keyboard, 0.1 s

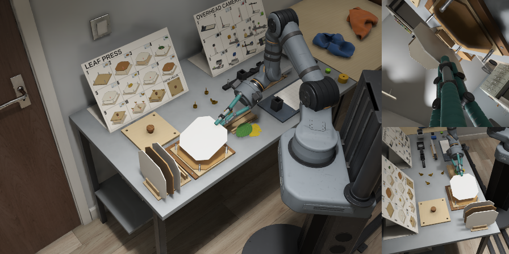R 113 1144 1156, -71 37 -60, 28 93 24, 6. Base. Camera 2057, 1 71 71, 100 -1 0

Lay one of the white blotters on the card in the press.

> a2 f9 s1 x6
